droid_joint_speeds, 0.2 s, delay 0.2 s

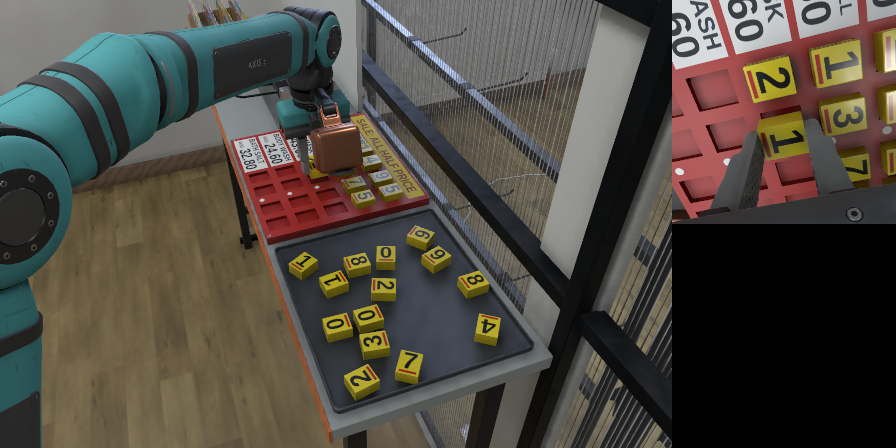R joints -65 19 85 0 75 137, 387 713 45, 0 0 -100, 95 32 0, 33. Camera 449 -105 606, -3 76 -65, 100 1 -4

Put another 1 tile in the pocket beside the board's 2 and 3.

[0.00, 0.01, 0.01, 0.00, -0.01, 0.00, 0.79]
